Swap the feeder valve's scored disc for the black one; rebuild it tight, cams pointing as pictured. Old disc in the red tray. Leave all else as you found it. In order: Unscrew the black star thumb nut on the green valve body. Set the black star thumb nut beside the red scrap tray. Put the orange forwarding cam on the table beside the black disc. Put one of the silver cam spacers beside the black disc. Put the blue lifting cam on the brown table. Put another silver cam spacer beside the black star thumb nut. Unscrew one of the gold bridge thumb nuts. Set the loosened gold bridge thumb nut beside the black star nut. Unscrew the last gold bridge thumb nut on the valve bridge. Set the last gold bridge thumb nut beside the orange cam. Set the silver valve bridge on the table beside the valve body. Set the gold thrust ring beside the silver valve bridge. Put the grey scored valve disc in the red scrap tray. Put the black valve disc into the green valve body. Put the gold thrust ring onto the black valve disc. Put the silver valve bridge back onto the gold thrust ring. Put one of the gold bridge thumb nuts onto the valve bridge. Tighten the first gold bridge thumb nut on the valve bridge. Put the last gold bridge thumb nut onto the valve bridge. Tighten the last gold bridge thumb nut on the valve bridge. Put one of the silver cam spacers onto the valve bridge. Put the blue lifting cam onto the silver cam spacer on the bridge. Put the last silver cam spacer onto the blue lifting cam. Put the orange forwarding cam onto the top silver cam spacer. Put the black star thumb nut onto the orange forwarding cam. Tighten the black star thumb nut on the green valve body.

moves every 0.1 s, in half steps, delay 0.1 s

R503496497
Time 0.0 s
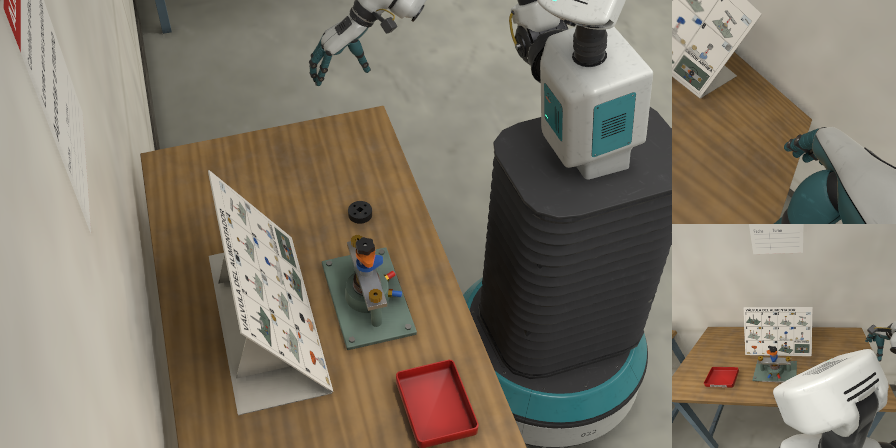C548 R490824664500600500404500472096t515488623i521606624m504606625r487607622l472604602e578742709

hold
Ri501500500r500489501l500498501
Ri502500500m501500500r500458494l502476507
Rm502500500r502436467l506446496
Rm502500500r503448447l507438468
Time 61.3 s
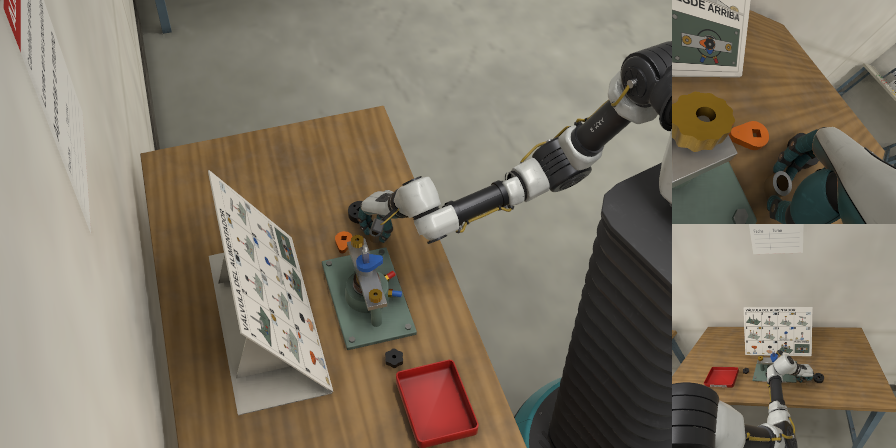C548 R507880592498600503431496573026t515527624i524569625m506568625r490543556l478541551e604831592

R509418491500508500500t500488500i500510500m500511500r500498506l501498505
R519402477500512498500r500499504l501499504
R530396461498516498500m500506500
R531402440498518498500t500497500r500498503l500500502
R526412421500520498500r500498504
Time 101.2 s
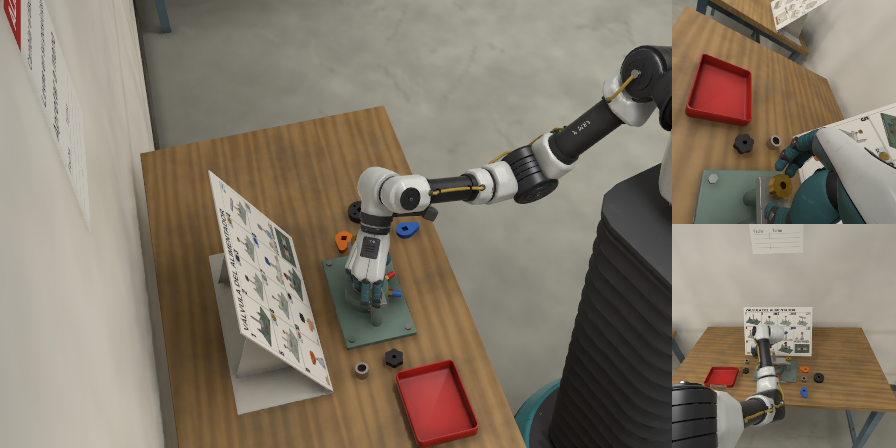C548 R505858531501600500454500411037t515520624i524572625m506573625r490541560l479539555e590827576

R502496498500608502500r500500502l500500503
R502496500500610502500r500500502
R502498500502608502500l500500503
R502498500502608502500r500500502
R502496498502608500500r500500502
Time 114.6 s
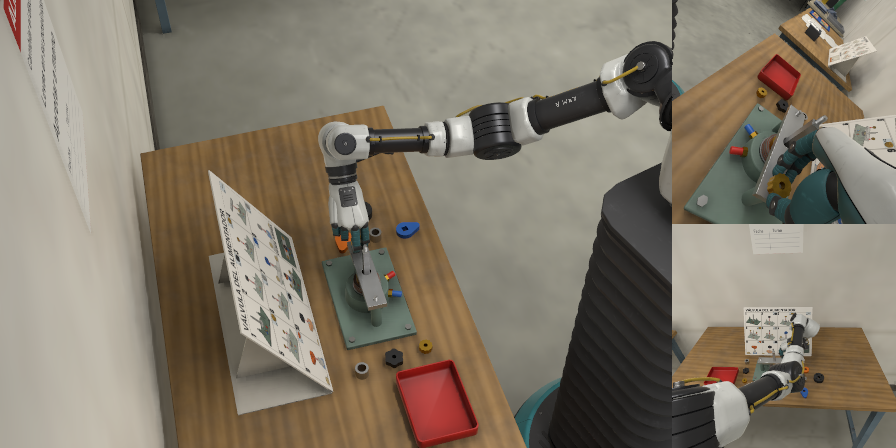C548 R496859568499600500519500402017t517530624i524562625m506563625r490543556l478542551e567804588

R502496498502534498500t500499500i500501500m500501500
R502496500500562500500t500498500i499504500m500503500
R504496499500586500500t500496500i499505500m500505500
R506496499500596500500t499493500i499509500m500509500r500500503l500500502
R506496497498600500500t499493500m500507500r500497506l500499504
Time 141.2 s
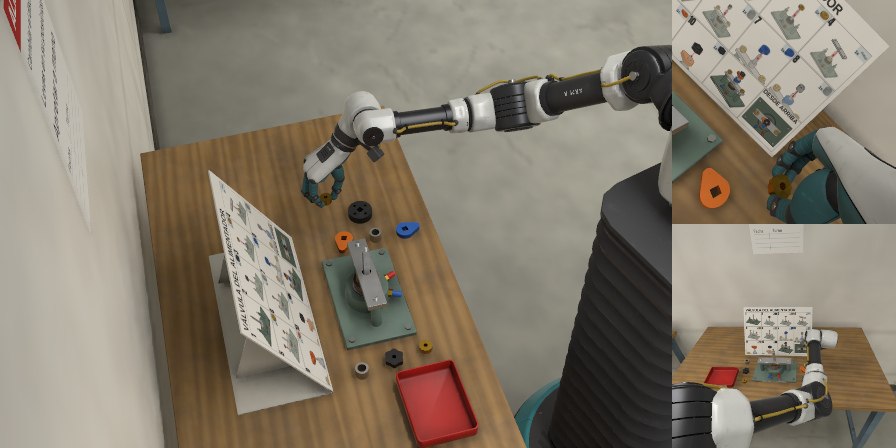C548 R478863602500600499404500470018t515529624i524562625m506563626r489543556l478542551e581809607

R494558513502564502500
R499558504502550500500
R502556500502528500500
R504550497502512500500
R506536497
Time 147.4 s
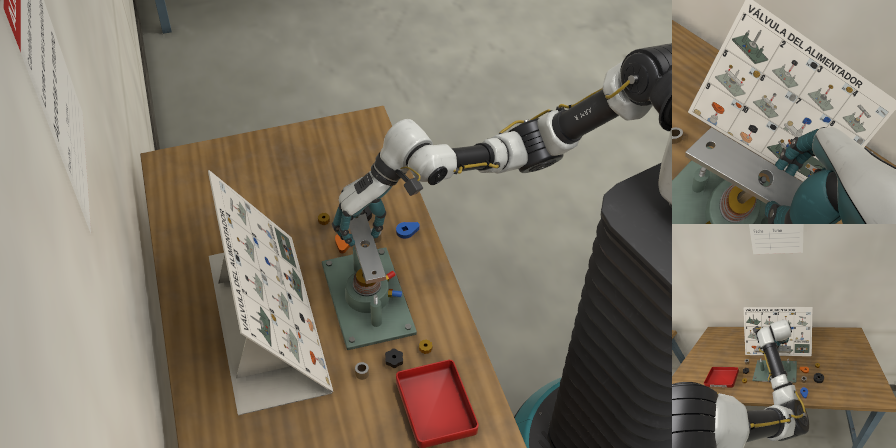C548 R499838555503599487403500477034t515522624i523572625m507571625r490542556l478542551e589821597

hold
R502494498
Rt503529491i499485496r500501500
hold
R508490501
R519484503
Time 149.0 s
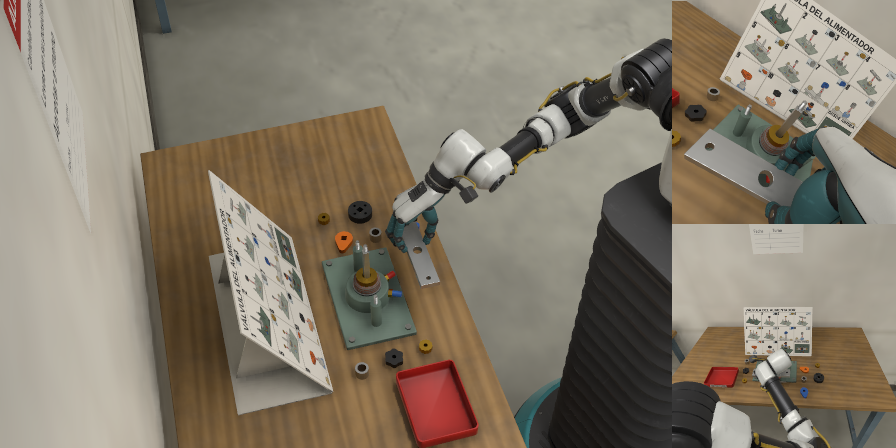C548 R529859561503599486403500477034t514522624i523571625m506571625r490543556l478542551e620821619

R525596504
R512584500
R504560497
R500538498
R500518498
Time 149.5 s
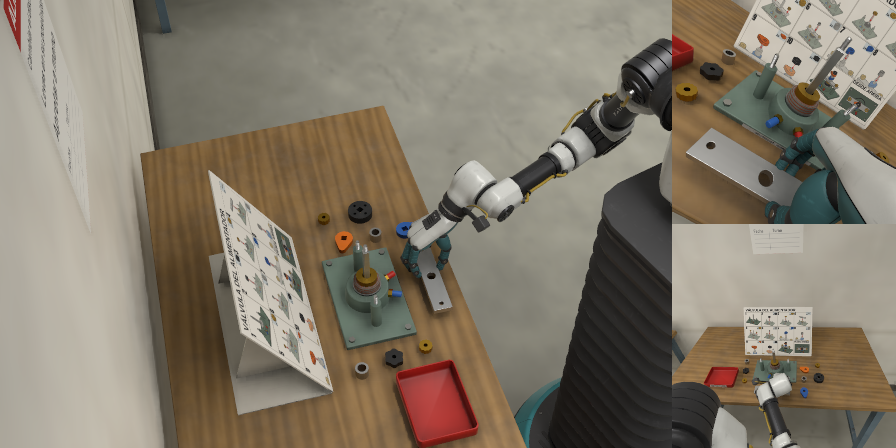C548 R534880563504599485403500477034t515522624i523572625m506571625r490543556l478542551e628828610

R500504498
hold
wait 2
Rt503530490m500486495
R499498496
R497498496
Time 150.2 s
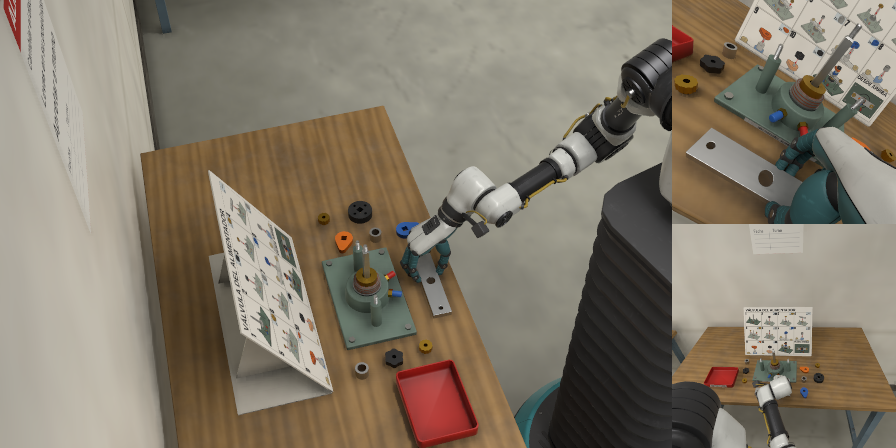C548 R534882563503599485403500477034t515522624i523572625m506571625r490543556l478542551e629829609

hold
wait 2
Rt501516496i499492498m500493498
R502498498500498500500t501500500i500499500m500499500
Rt500498500i500502500m500502500
R502496498t500497500i500504500m500504500
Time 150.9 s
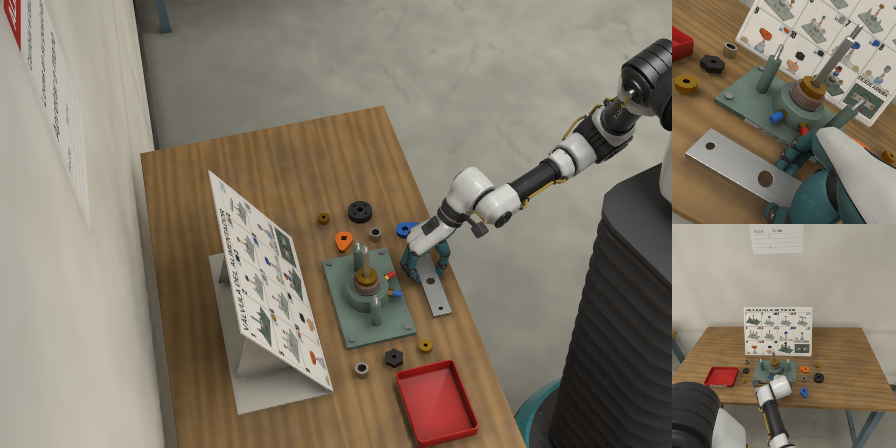C548 R534882562503599485403500476037t515519624i523572625m506572625r490543556l478542551e628829609

R500484498t500490500i500511500m500511500r500499502l500499501
R500468498t500490500m500510500r500500504l501498505
R498442498500494500500t500493500i500506500m500506500r500499504l500499503
R496422499498486498500t500499500r500498506l501498506
R489402496496474499500r500498505
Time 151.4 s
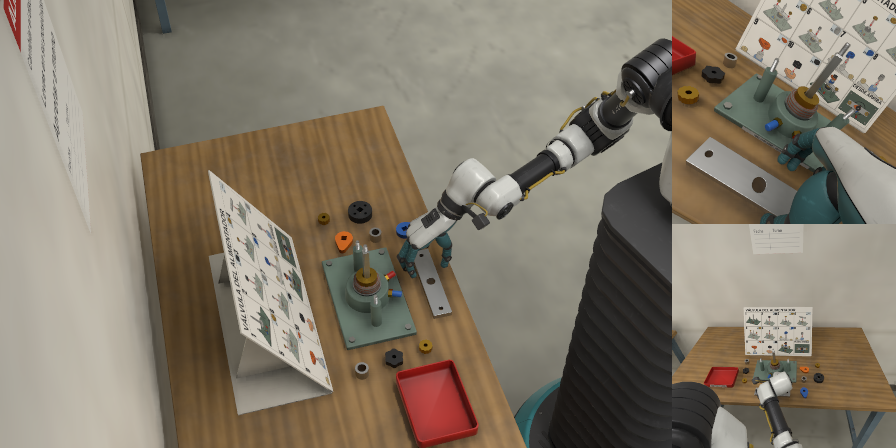C548 R533872562504599485404500472057t515510624i523582625m506582625r490542561l478540555e625824617

R482394491495466497500i501499500r500499504
R469388485495460497500l500500502
R456392481495460497500r500500502
R439396475493460497500
R427406473493462495500
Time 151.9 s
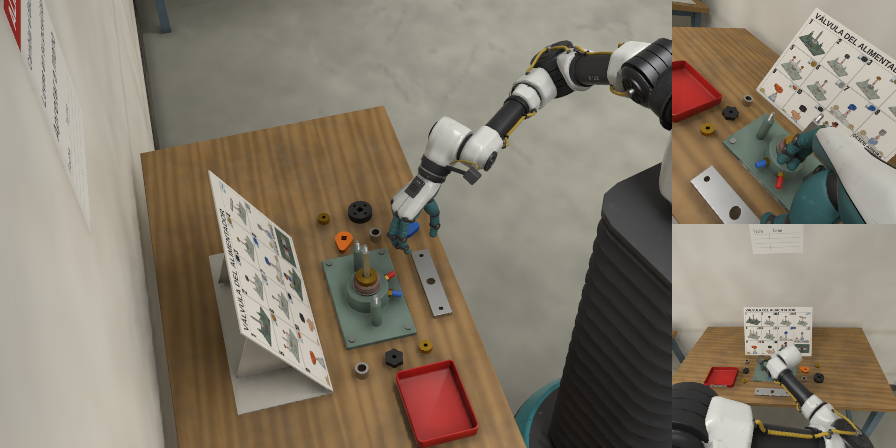C548 R525847560511598484418500443055t515511624i524582625m506582625r490540566l478539559e601799633

R420426470495464497500
R420446466495466497500
R422470466495468497500
R426494467497470496500
R439524473497474496500
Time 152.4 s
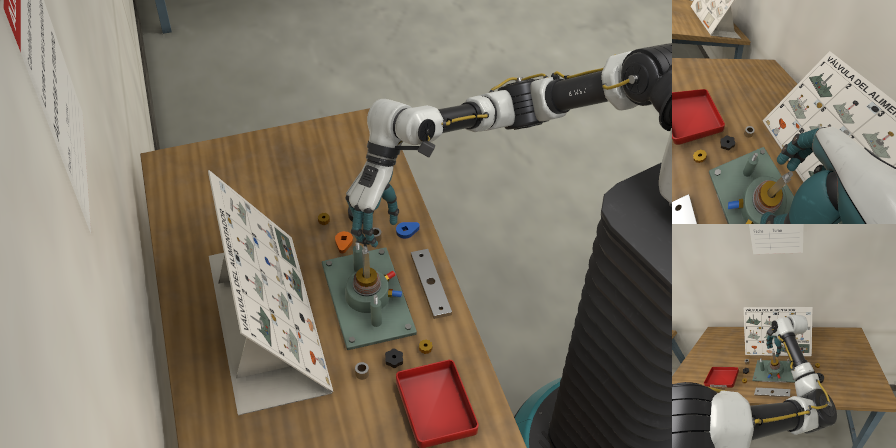C548 R505836552520597484437500422055t515511624i524582625m506582625r490540566l478539559e582810606

R463554482498476498500
R482580491500482500500
R495598497
R502596500
R504582501
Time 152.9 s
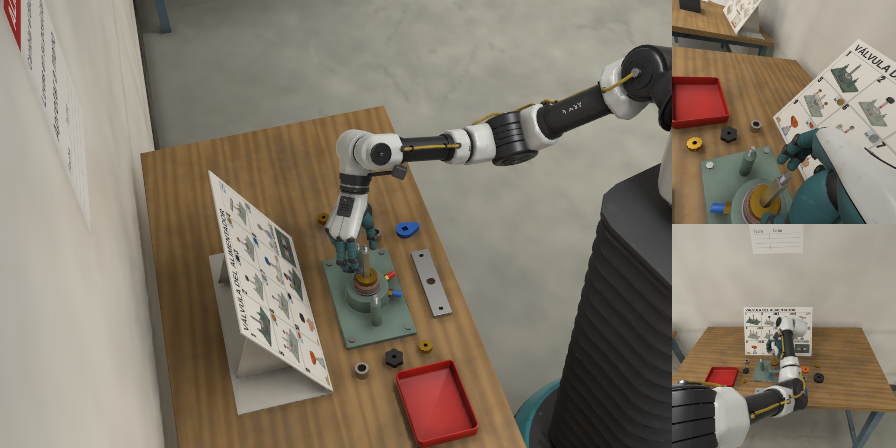C548 R500856550524596486448500415055t515511624i524582625m506582625r490540566l478539559e578814591

R504560501
R502538500
R502520498
R502506500
hold
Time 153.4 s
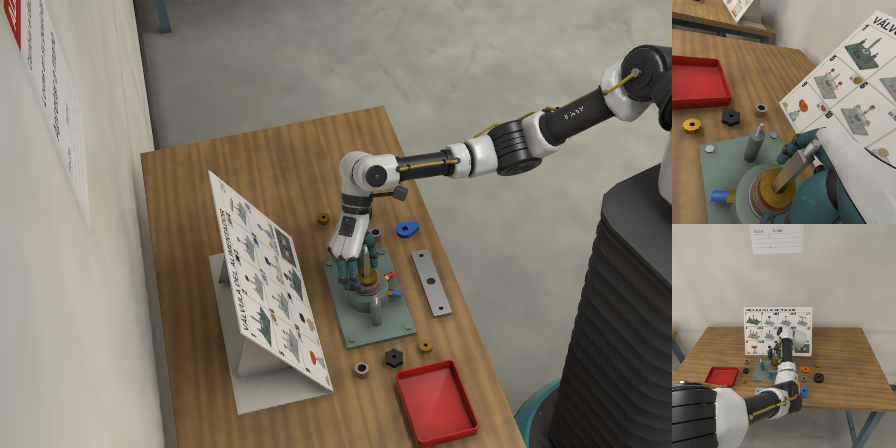C548 R500866550523596486448500415055t515511624i524582625m506582625r490540566l478539559e578816588

hold
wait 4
R504494499
hold
hold
hold
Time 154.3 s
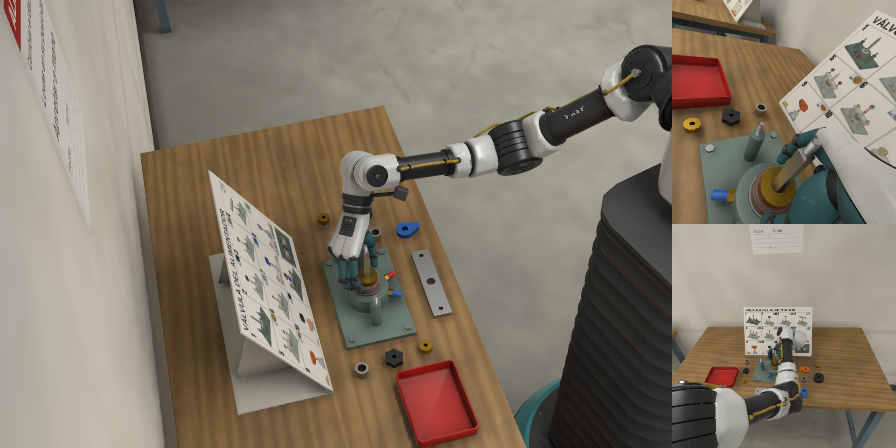C548 R500866550523596486448500415055t515511624i524582625m506582625r490540566l478539559e579816589

Rt500511500i500489500m500490500
Rt500512500i500488500m500488500
Rt500512500i500489500m500488500
Rt500499500i500498500m500499500
Rt501508498i499495498m500496498r500500499l501500499
R506496501t502520495i498490497m500491496r500500497l501500497
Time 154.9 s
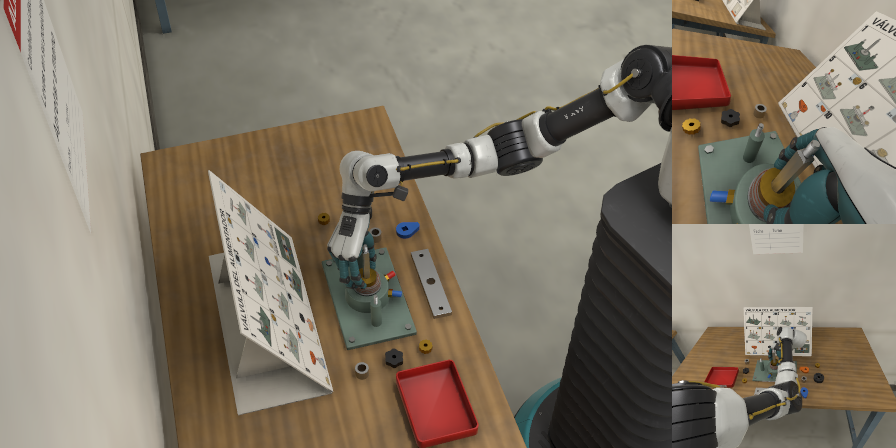C548 R500866550523596486448500415040t515519624i524572626m506575625r490540566l479539559e579816589

R504484501t503528492i498486496m500487495
R504468499t503526493m500485496r500500497
R504446499t504526492i498483496m499485496r500500497l500500498
R504432497t503523494i498484497m499491498l501501498
R502422498t502520495i498486497m500493498r500500497l501501498
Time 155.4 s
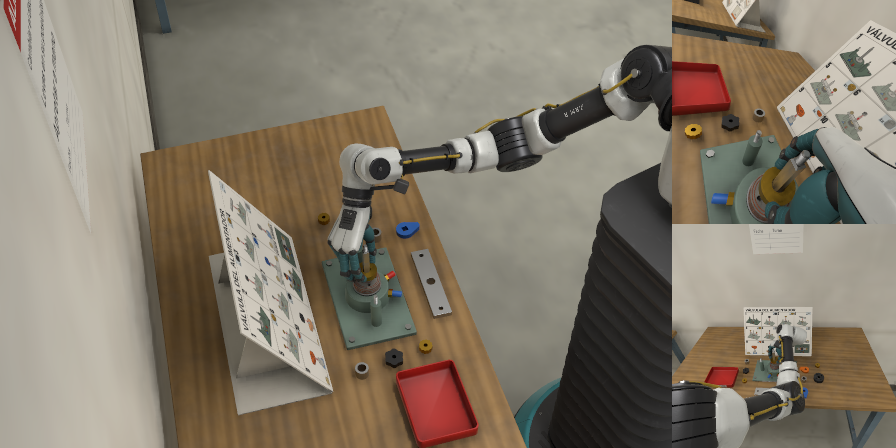C548 R500857550523596486448500415034t515522624i524572625m506571624r491540561l479539555e578815592

R502420498t502523494i498485497m500492498r500500497l500501498
R502420498t503526493i498484496m500491498l500500498
R502424500t503527492i498483496r499501497l500500498
R504440499m500490497l500501498
R504456499
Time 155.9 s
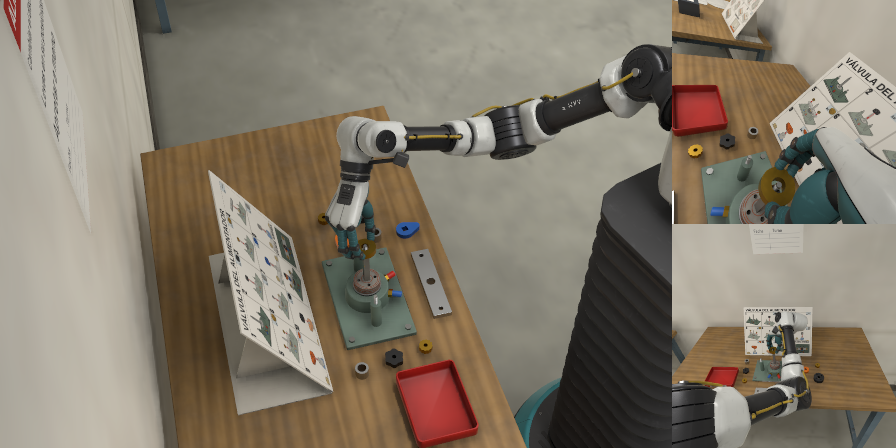C548 R500840550523596486447500415034t515522624i524572626m506571625r490541557l479540552e576811596

R504474499
Rt503526492m500491497r500501499l500501499
hold
R502496498
Rt502525493i498484496r500502499
R508492501498502500500
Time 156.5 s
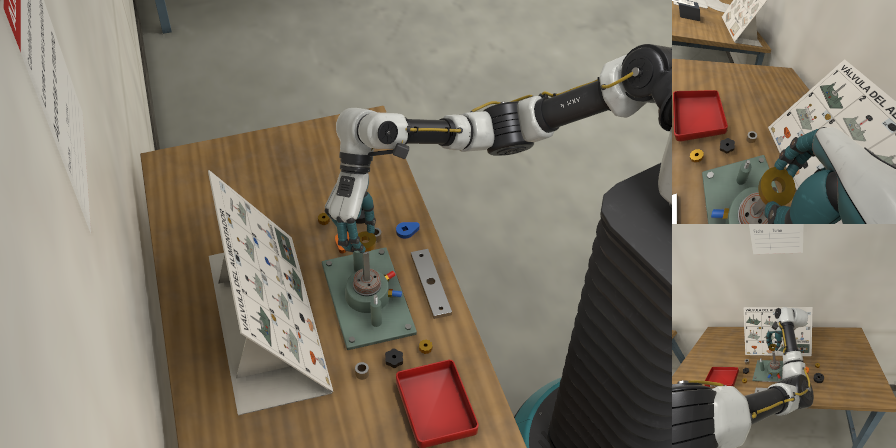C548 R500837550523596486448500415034t515522624i524572626m506571625r490542556l478542551e575810596

R517486503498506500500t502524494
R530484507500512500500
R542488510500518500500t503523494m500492498
R555504514500524502500
R565526516500530502500i498485496m500493498
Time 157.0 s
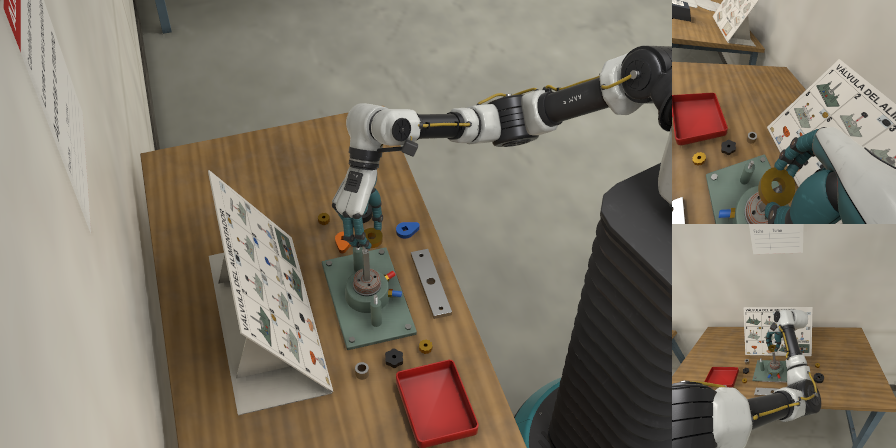C548 R506835551521596483439499420034t514522624i524571626m506571625r490543555l478542551e583810609

R574544517500534502500t503523494
R577554516500536500500t502522494
R577560514498538500500
R573566513498538502500
R564572510500538502500
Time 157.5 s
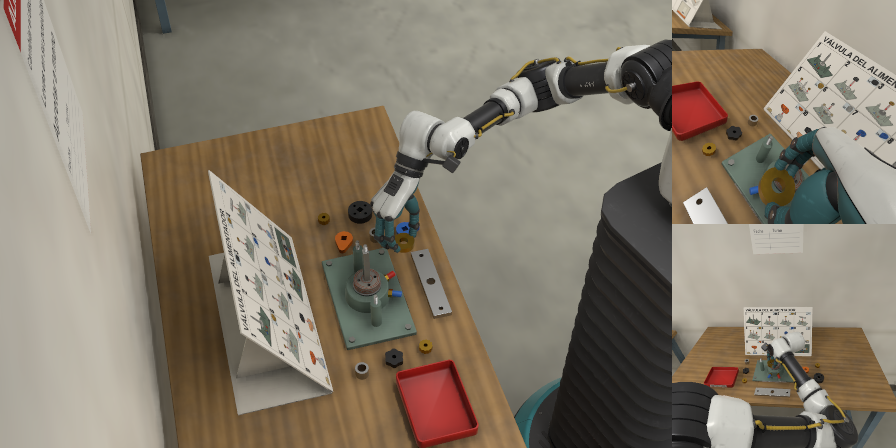C548 R523848556514597478418499443034t514522624i524572626m506571625r490543555l478542551e604806629

R556578509500538500500t503524493
R544582507500538500500
R531586505500536502500
R519580503502528502500
R510570498502516502500
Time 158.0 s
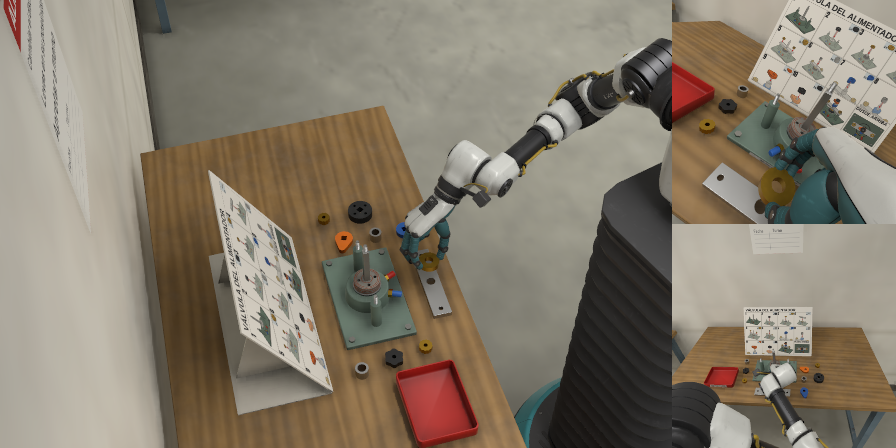C548 R534869558505597475404497471034t515522624i524572626m506571625r490543555l478542551e626823618

R502552498
R500534498
R498516500
R500504498
hold
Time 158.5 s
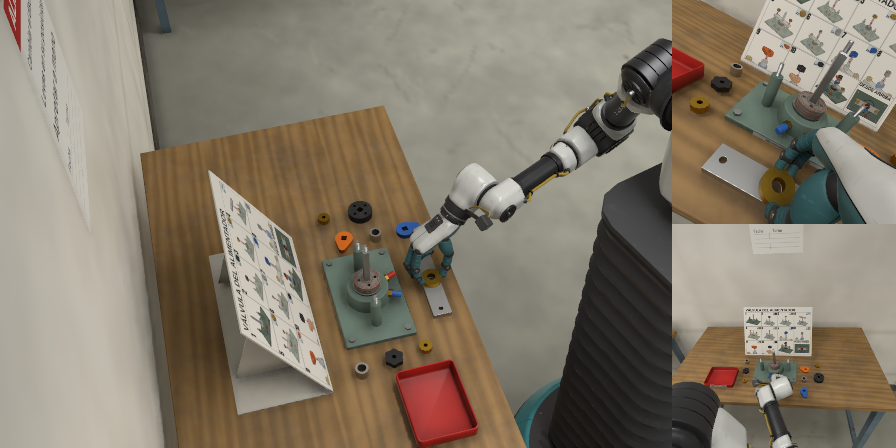C548 R535879559503597475403497476034t515522624i524572626m506571625r490543555l478542551e629827612

hold
hold
R500498498
Rt502518496i499488497m500494498
Rt501506499i500496499m500498499
Rt500499500i500501500m500501500
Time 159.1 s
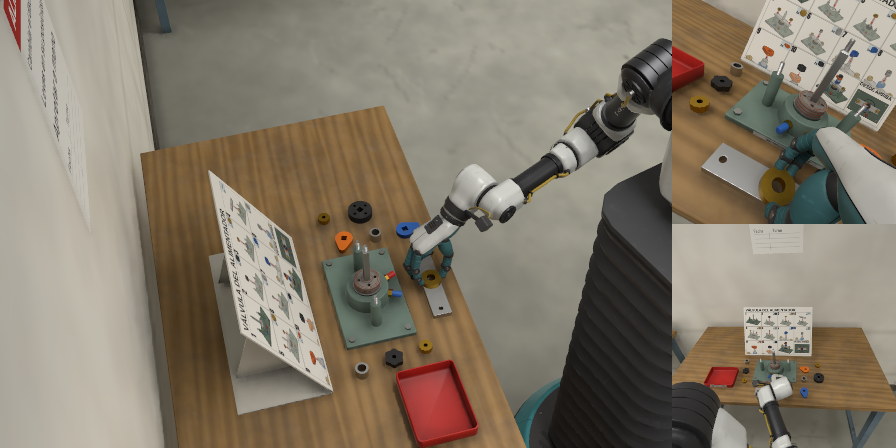C548 R535879558503597475403497476035t515521624i524572626m506571625r490543555l478542551e629827612

Rt500497500i500503500m500503500
R500496498t500495500i499505500m500505500
R500484498t500488500i499512500m500513500r500498504l500498504
R500470498500498500500t500494500i500506500m500506500l500499503
R498446498500488498500t500490500i500509500m500510500r500498507l501498506
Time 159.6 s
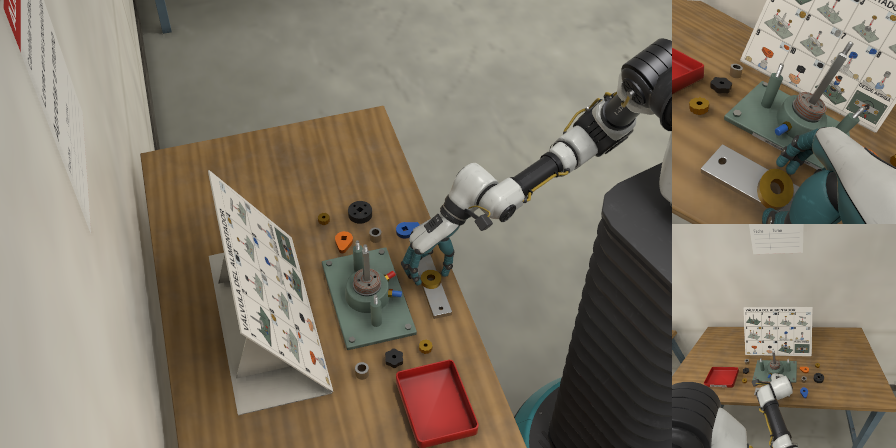C548 R535877558503597475403497475056t514511624i523582626m506582625r490542558l478541553e628826614

R495426497498476498500r500500504l500499503
R483410495497460496500t501495500r500500504l500500503
R472408490497448496500r500500502l500500502
R455408487497440494500r500500502
R445414484497438494500r500500502
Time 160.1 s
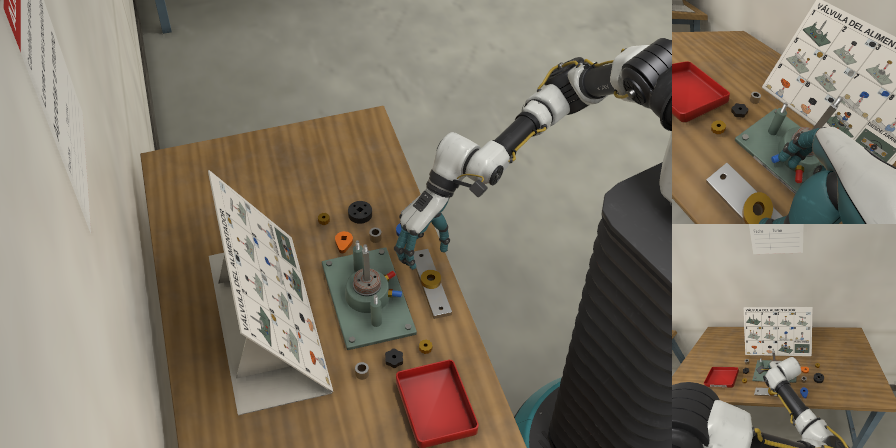C548 R530857558514596477418499443066t515506624i523587626m506587625r490541564l478540558e608806630

R434422482497442494500l500500501
R428432479497448496500r500499501
R427444475497456496500r500499501
R417452475498472498500l501500501
R413466475
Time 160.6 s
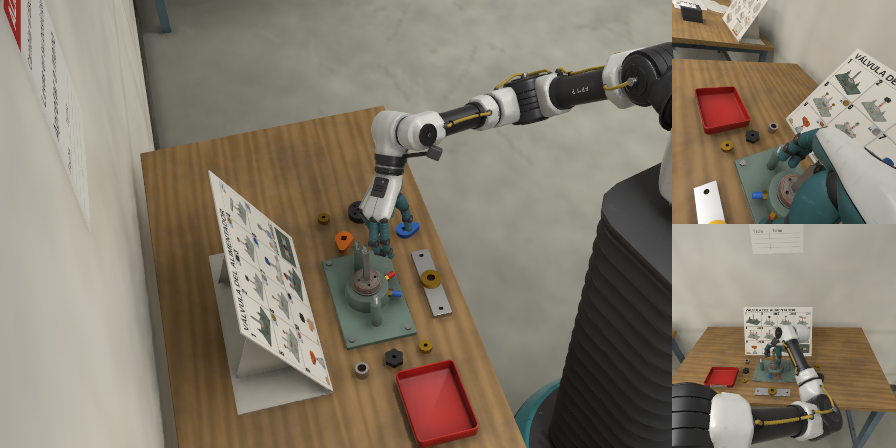C548 R513842553526595483447499415066t515506624i523587626m506587625r490540566l478540559e585810611

R424488480l501499501
R447514484
R472544490
R491568495
R502588500
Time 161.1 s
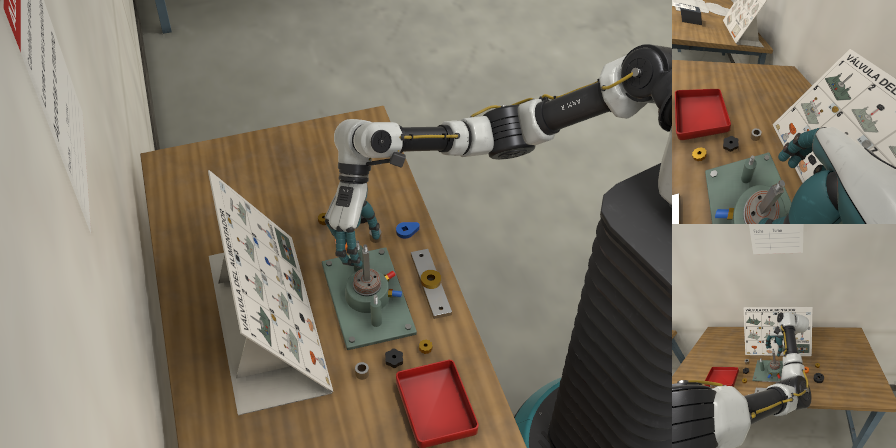C548 R500848550526595483448499415066t515506624i523587626m506587625r490540566l479539560e576812594

R504598501
R504588499500500500500
R502566500
R502542500
R504524499
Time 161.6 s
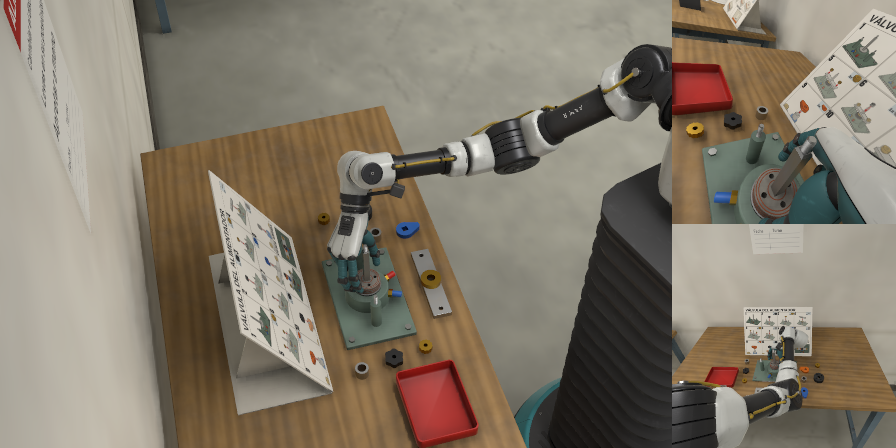C548 R500868550527595483448499415066t515506624i523587626m506587625r490540566l479539560e577815588

hold
R504500499
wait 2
Rt500502500m500499500
Rt500512500i500490499m500488500
hold
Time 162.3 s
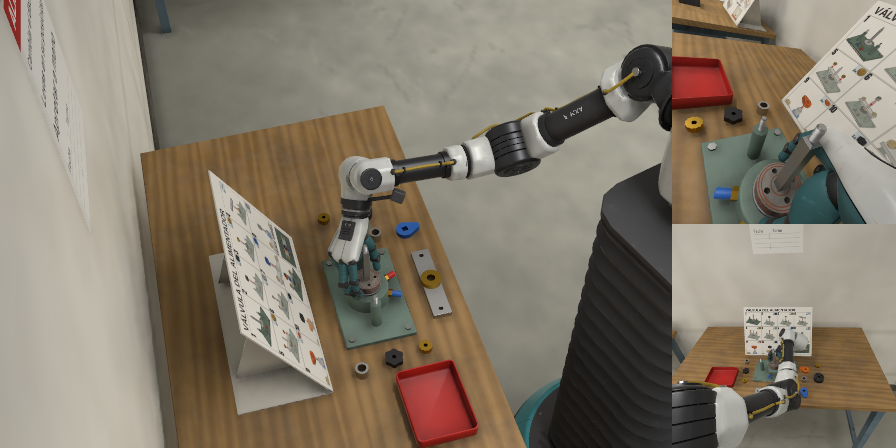C548 R500869550526595483447499415061t515509624i523585626m506585625r490540566l479539560e577815587

Rt500512500i500489500m500489500
Rt500506499i500499500m500498499
Rt501520497i499493500m500492498r500500497l500500498
R502494500t502533492i499487498m500486496
R502482500t503535491i499484497m500484495r500500497l501500497
R502466500t503536490i499481496m500480494r500500497l501501497
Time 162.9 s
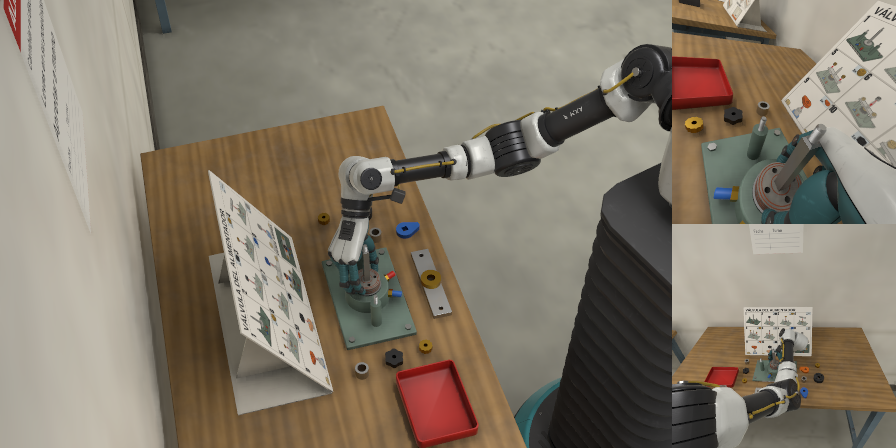C548 R500869550526595483447499415049t515516624i524579625m506580625r490540563l479539558e577815587

R502446500i498481496r500500497
R504430499r500500497l500500498
R504420499r500500497l500500498
R504418499
R502420498i498482497m499481495r500501497l500501498
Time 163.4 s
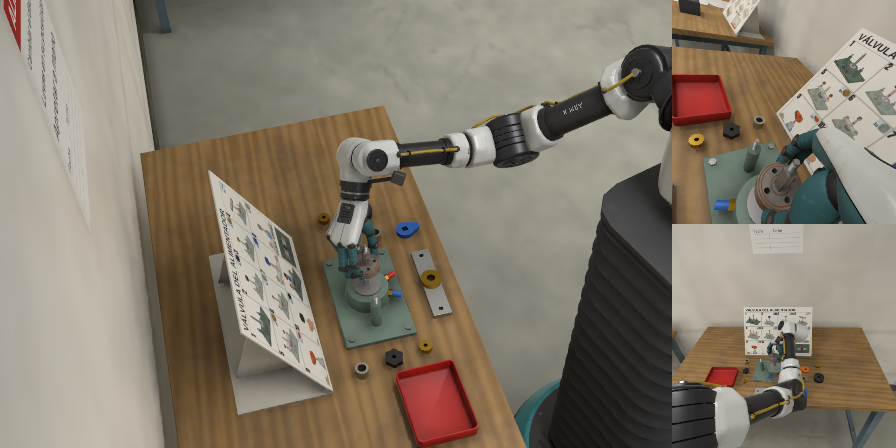C548 R500853550526595483447499415049t516515624i524579625m507579625r490540559l479540554e577813593

R502420498
R502420498
R504422499r499501499l500501498
R504434499
R504454499
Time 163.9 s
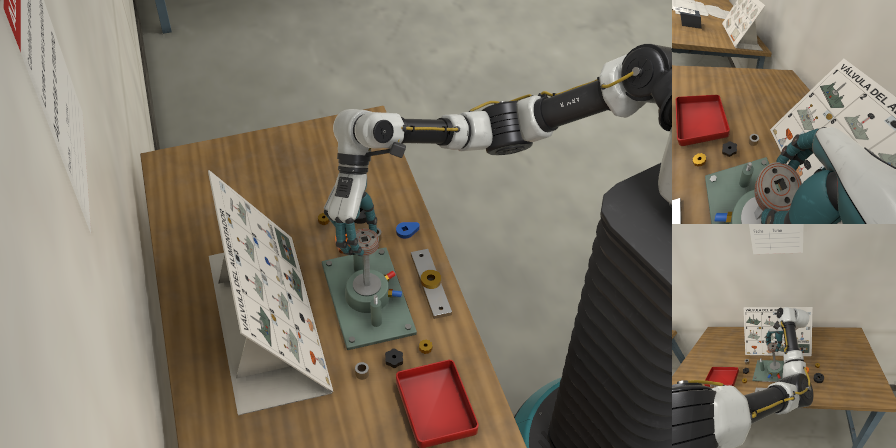C548 R500835550526595483447499415049t516515624i524579625m506579625r490541557l478541551e574808596

R502474500t503535490m500482495r500501499l500501499
hold
hold
R504496497
hold
R507496493
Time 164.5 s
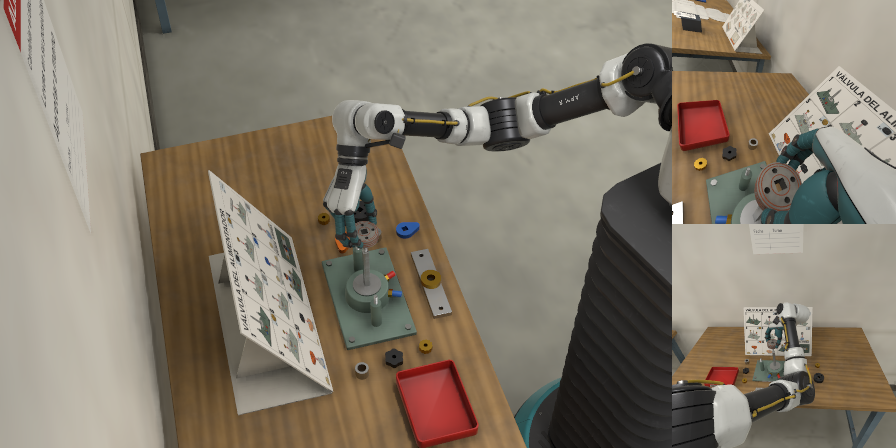C548 R500832550526595483447499415049t516515624i524579625m506579625r490542556l478542550e573808597

R511496482
R519496465
R528498445
R537502425
R544504410
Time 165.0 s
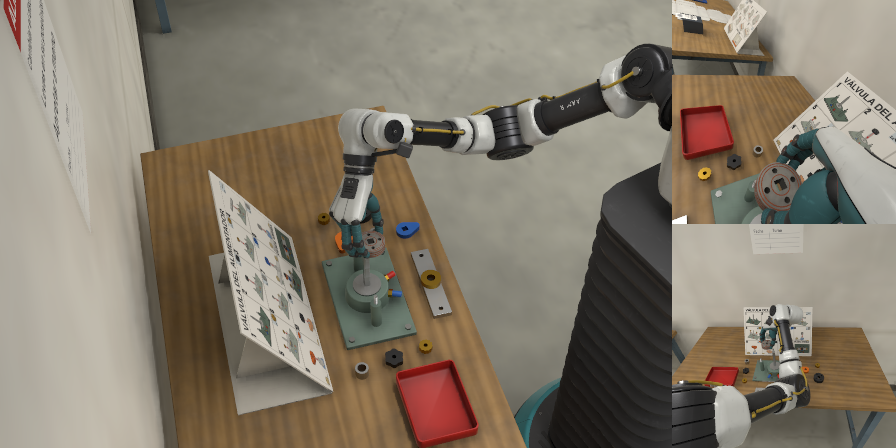C548 R505832540526595483447499415049t516515624i524579625m506579625r490542556l478542550e576812591

R549508401
R551512401
R551516399
R549520401
R547526401
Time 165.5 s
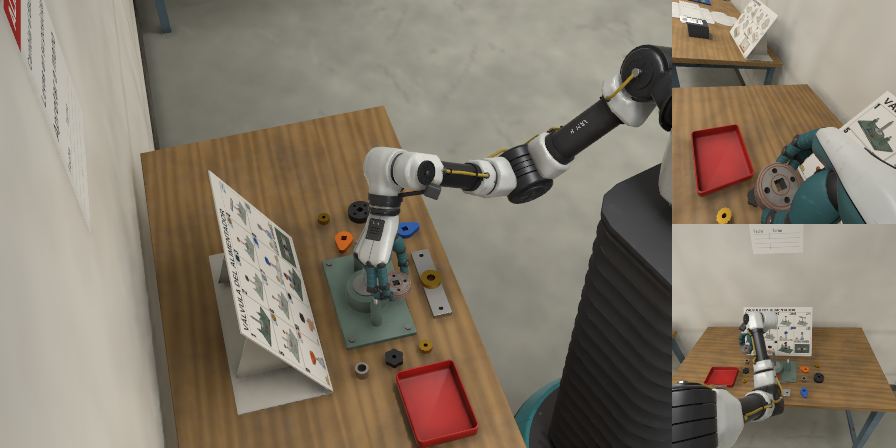C548 R517836515526595483447499415049t516515624i524579625m506579625r490542556l478542550e583823570

R548532405
R548538407500500502500
R544546410
R541558416
R537570425
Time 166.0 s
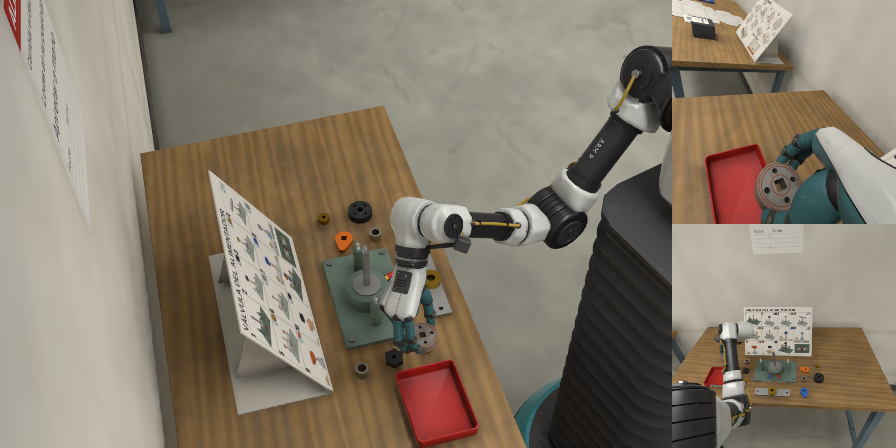C548 R528848492526595483447499415049t516515624i524579625m506579625r490542556l478542550e597828547

R531574442
R522574458
R512562476
R507548491500500502500
R506526497
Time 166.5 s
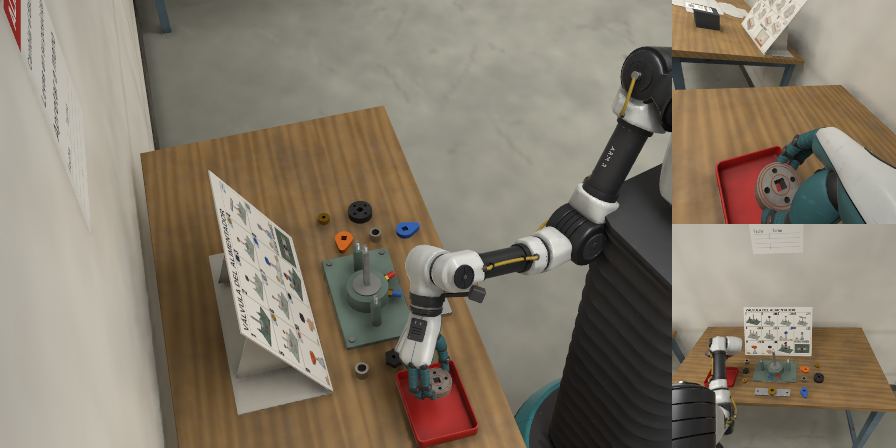C548 R532865483526595483448499415049t516515624i524579625m506579625r490542556l478542550e604829541

R504510497
hold
hold
R502494500
R502496500
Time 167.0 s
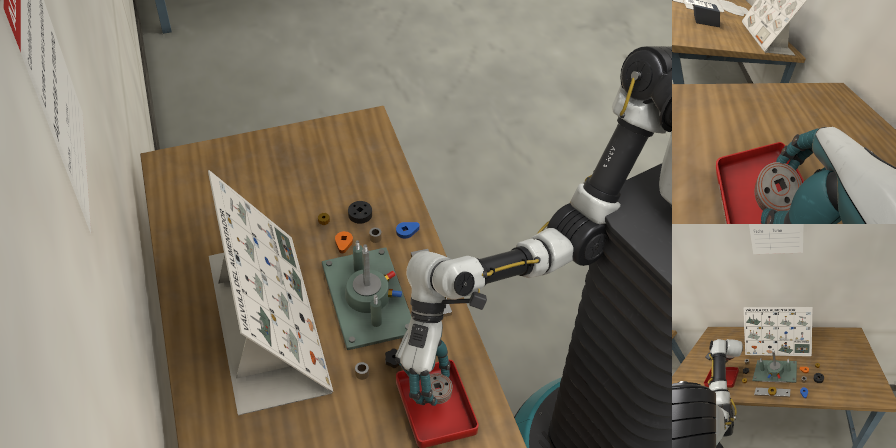C548 R532867482525595483448499415049t516515624i524579625m506579625r490542556l478542550e604829541

R502506500
R504518497t502534491i498483497r500501500
R504534497
R504546497
R504548497
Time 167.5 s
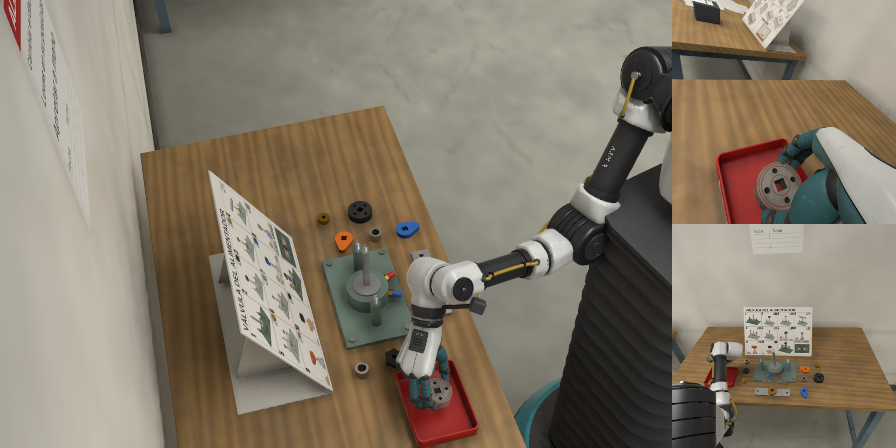C548 R532874482526595483448499415049t516515625i523579625m506579625r490543556l478542550e604829542

R502540498
R502528500
R502518500
hold
hold
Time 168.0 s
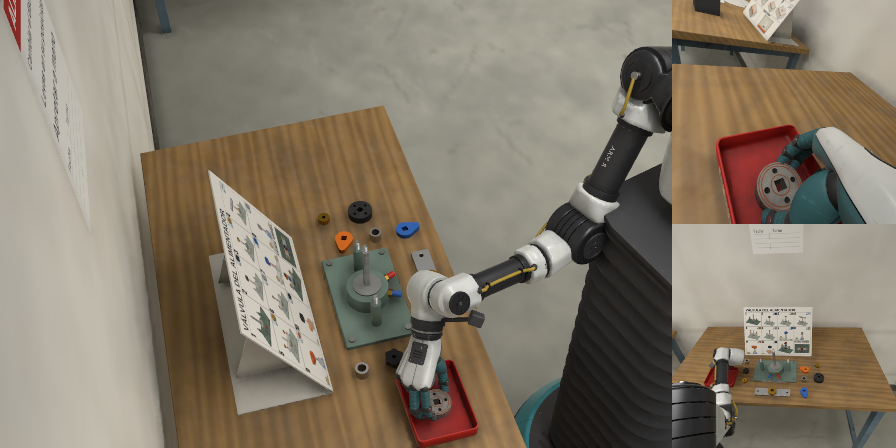C548 R532881482525595483448499415049t516515625i523579625m506579625r490543556l478542550e604829542

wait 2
R502500500t501526494i499487498m500487497
Rt500509499i500496500m500495499
Rt500499500i500501500m500501500
R502496500t500497500i500503500m500503500
R502486500t500496500i500505500m500505500
R502470500t500496500r500499502l500499501
R504450499t500493500i500507500m500507500r500497503l500498504
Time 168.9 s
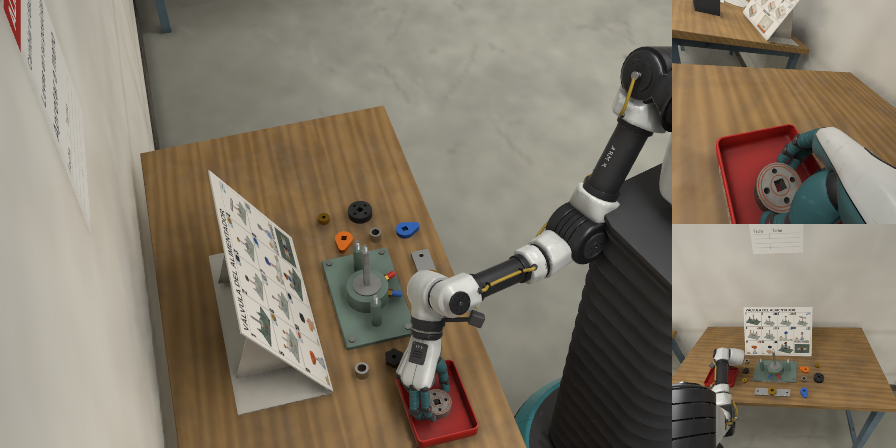C548 R532880482525595483447499415057t516511625i524583625m506583625r490543556l478542550e604830542

R505440503t500495500i500503500m500504500r500498506l501497504
R506448525500504500500t499498500r500500504l501499505
R504464552500510500500r500500503
R503478583500514498500r500500502l500500502
R502482601500516498500r500500502l500500502
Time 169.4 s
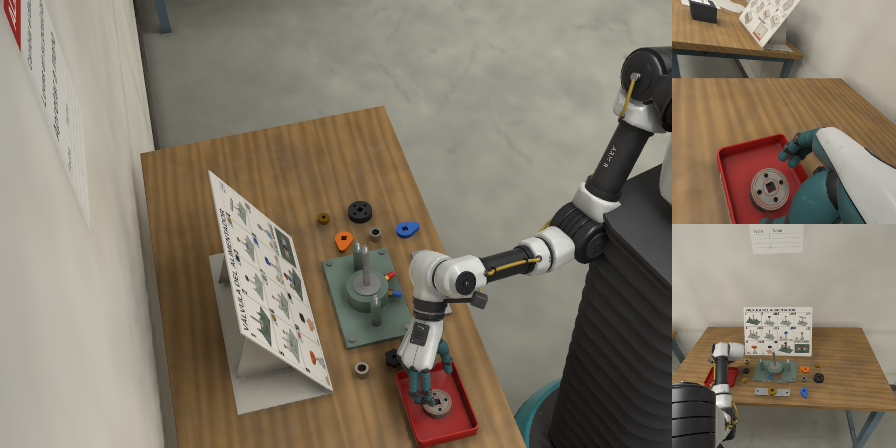C548 R533869489524595482444499417066t515506625i524587625m506587625r490541562l479540556e607833549

R499484611500518500500r500500502
R496486614500518500500r500500502l500500502
R492490615500518500500r500500502
R488492615500520500500
R486494616500520498500r500499501l501500501
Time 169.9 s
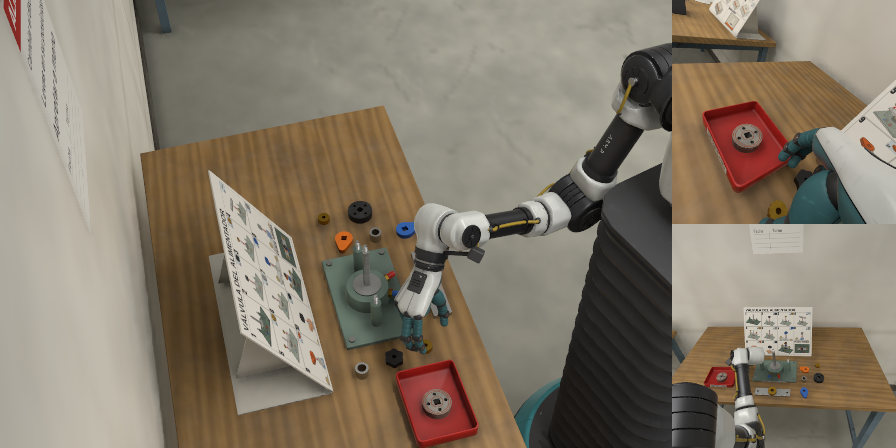C548 R531866517521595478431499427066t515506625i524587626m506587625r490541565l478539559e609835578

R482496618500518498500
R480496615500518500500
R476498615502520500500
R473498614500520500500
R471500610500518500500
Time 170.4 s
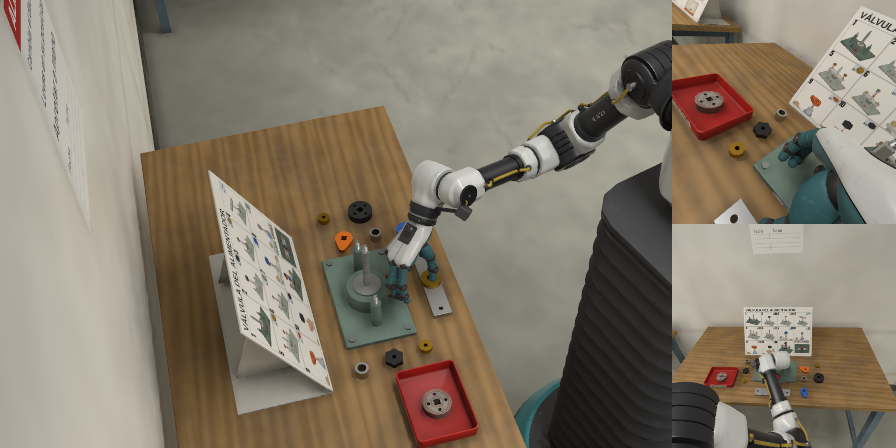C548 R525866547518595475420499440066t515506625i524587626m506587625r490540566l479539560e607823612

R467500611500518500500
R465502611500520500500
R461502610500520500500
R460504608502520500500
R456504608502520500500
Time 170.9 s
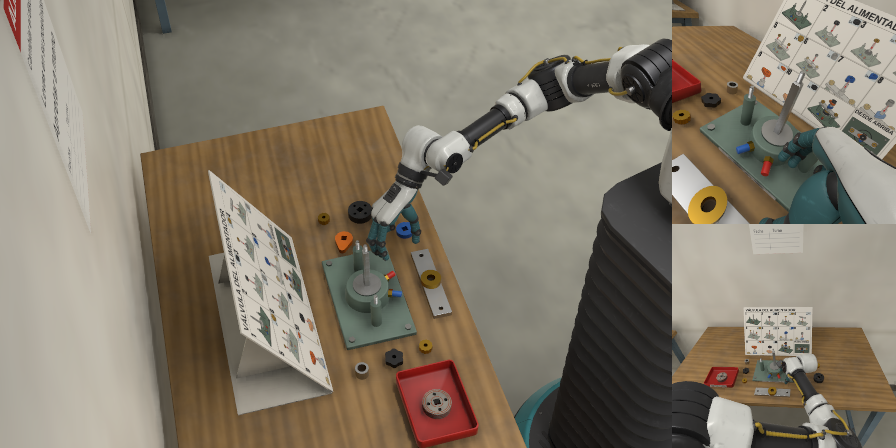C548 R516867575514595472411499454066t515506625i524587626m506587625r490540566l479539560e603803631

R454508605502520500500
R450510605500520500500
R449512601500518500500
R450514593502518502500
R457518576502516500500
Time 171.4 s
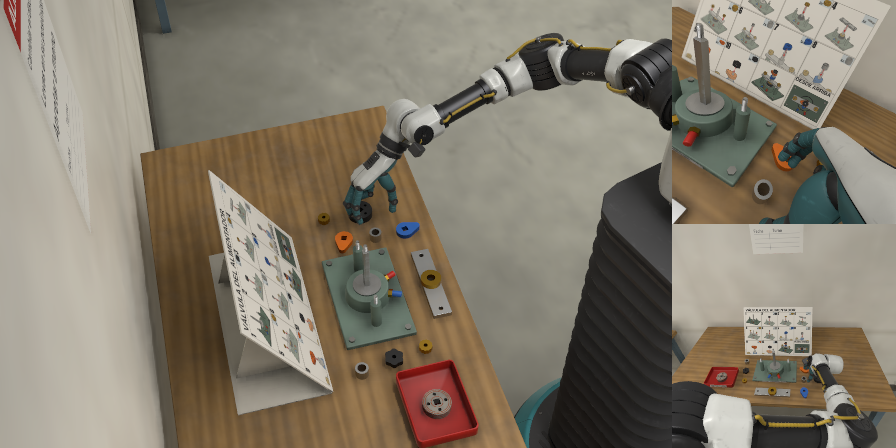C548 R503870601509595470405500469066t515506625i524587626m506587625r490540566l479539560e597798631

R471520549502512500500
R484518527
R493510509502504502500
R500502502
hold
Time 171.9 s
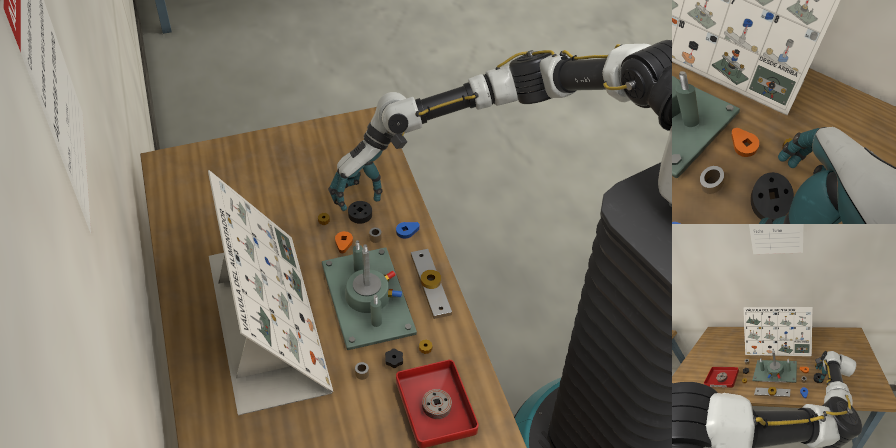C548 R497874611507595470403500477066t515506625i524587626m506587625r490540566l479539560e593802626

R504496499500500500500
R502496498
hold
R502500498
R502508498
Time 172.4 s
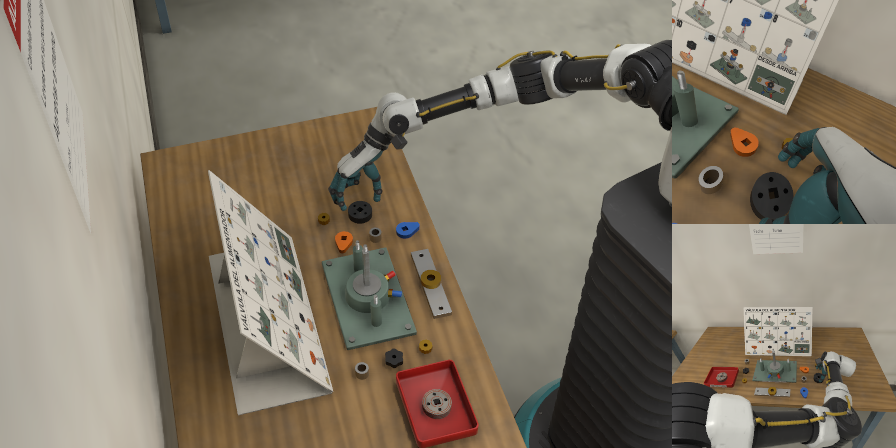C548 R498875611507595470403500477066t515506625i524587626m506587625r490540566l479539560e593802626

R502516498
R503526495
R502526498
R502522498
R502510498t500511500i500489500m500488500
